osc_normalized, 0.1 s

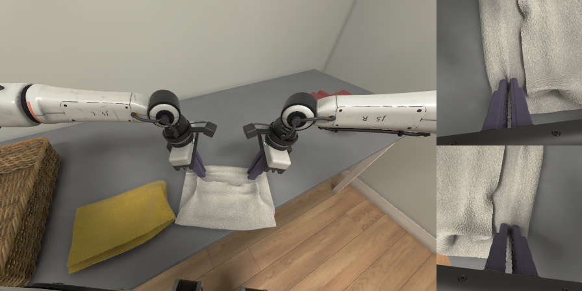R 451 -74 802, 5 21 -98, 100 7 7, 8. L 442 93 802, 8 -21 -97, -100 -7 -7, 6. Base. Head 6 46. Camera 149 8 1235, 70 7 -72, 10 -100 0

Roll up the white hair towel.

[0.008, -0.004, 0.000, 0.000, 0.000, 0.000, 0.89, 0.009, 0.001, 0.000, 0.000, 0.000, 0.000, 0.89, 0.000, 0.000, 0.000, 0.000, 0.000]
